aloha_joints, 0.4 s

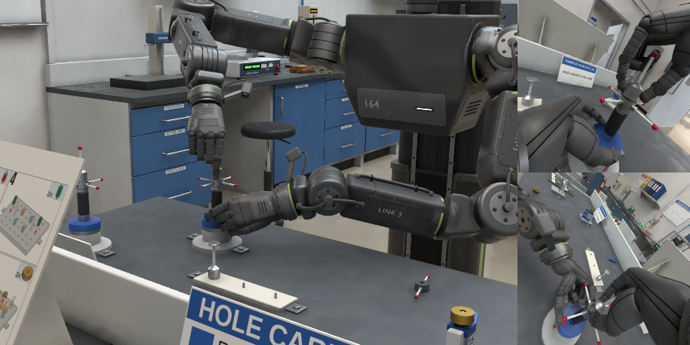R joints 114 56 -122 115 87 -37 16, 501 -161 140, 1 0 -100, 71 70 1, 10, tips 14 23 104, 13 54 105, 5 38 58, -9 34 52, -18 34 47. L joints 30 11 -52 93 39 -32 65, 497 -154 60, -12 -90 -41, -99 14 -2, 24, tips 13 -14 105, 13 -65 104, 5 -37 62, -8 -34 56, -18 -33 50. Torso joints 692. Base. Camera 1348 604 416, -76 -60 -24, -62 78 1
[0.522, 0.191, -0.901, 1.626, 0.687, -0.556, 1.129, 0.29, 0.013, -0.014, 0.105, 0.013, -0.065, 0.104, 0.005, -0.037, 0.062, -0.008, -0.034, 0.056, -0.018, -0.033, 0.050, 1.981, 0.969, -2.134, 2.001, 1.515, -0.641, 0.279, 0.13, 0.014, 0.023, 0.104, 0.013, 0.054, 0.105, 0.005, 0.038, 0.058, -0.009, 0.034, 0.052, -0.018, 0.034, 0.047, 0.692, 0.000, 0.000, 0.000]

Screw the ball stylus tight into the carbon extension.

[0.525, 0.185, -0.905, 1.602, 0.691, -0.567, 1.131, 0.37, 0.011, -0.014, 0.105, 0.005, -0.075, 0.104, 0.005, -0.037, 0.063, -0.008, -0.033, 0.056, -0.018, -0.033, 0.050, 1.979, 0.966, -2.133, 1.993, 1.524, -0.640, 0.270, 0.03, 0.002, 0.030, 0.104, 0.024, 0.047, 0.105, 0.005, 0.038, 0.058, -0.009, 0.034, 0.052, -0.018, 0.034, 0.046, 0.691, 0.000, 0.000, 0.000]
